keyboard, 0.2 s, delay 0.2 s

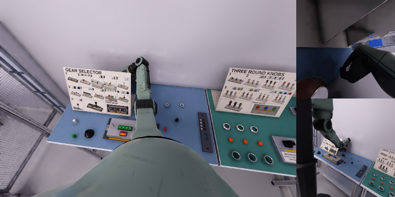R -212 701 678, -30 82 48, -89 -6 -45, 5, tips 19 37 148, 22 70 150, 8 52 83, -14 49 74. Base. Camera 1604, 0 81 58, 100 0 0

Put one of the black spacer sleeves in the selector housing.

> d29 r13 s4 e1 l1 x5 middle 0 0 -1 ring 0 0 -1
